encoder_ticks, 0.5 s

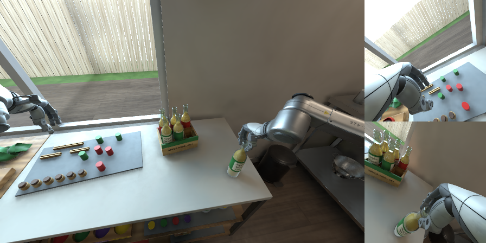R joints 42 74 -37 124 -124 74 -127, 531 -263 1022, 0 0 -100, 100 8 0, 20, tips 15 32 134, 26 68 136, 6 68 135, -11 43 68. L joints 16 110 -24 130 63 -57 76, 524 498 1132, 0 0 -100, -93 -37 0, 35, tips 14 -25 134, 26 -77 136, 7 -76 136, -11 -44 71. Torso joints 779. Base. Camera 139 2 1487, 76 1 -65, 1 -100 0
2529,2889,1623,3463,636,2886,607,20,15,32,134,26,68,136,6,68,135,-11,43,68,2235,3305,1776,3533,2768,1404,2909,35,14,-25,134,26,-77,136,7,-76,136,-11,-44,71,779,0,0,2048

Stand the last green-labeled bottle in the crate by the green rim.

2541,2889,1642,3461,660,2903,593,4,18,63,122,23,50,129,6,54,129,-11,45,62,2233,3308,1775,3533,2768,1409,2911,36,15,-24,134,26,-77,136,7,-77,136,-11,-44,71,779,0,0,2048
